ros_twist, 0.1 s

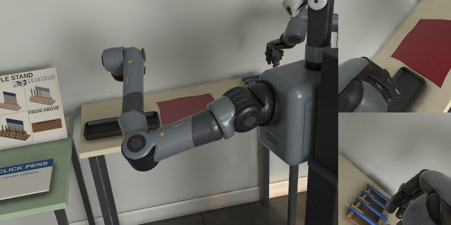R 555 -217 954, 20 -3 -98, 97 -14 20, 18, tips 17 29 123, 25 63 124, 6 64 124, -13 40 66. L 521 395 973, -5 4 -100, -84 55 6, 27, tips 17 -25 124, 26 -69 125, 6 -69 124, -13 -40 66. Base. Camera -762 717 1622, 83 -29 -48, -38 -92 -11

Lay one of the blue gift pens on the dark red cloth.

right_twist: {linear: {x: -0.007, y: -0.050, z: -0.062}, angular: {x: -0.03, y: -0.06, z: -0.06}}
right_gripper: {position: 0.013}
right_thumb: {thumb_x: 0.002, thumb_y: 0.101, thumb_z: -0.035}
right_index: {index_x: -0.002, index_y: -0.049, index_z: -0.015}
right_middle: {middle_x: 0.000, middle_y: -0.032, middle_z: -0.015}
right_ring: {ring_x: 0.000, ring_y: 0.000, ring_z: -0.021}
left_twist: {linear: {x: 0.036, y: -0.002, z: -0.054}, angular: {x: 0.01, y: 0.02, z: -0.29}}
left_gripper: {position: 0.029}
left_thumb: {thumb_x: 0.000, thumb_y: 0.000, thumb_z: 0.000}
left_index: {index_x: 0.000, index_y: 0.000, index_z: 0.000}
left_middle: {middle_x: 0.000, middle_y: 0.000, middle_z: 0.000}
left_ring: {ring_x: 0.000, ring_y: 0.000, ring_z: 0.000}
cmd_vel: {linear: {x: 0.000, y: 0.000}, angular: {z: 0.00}}
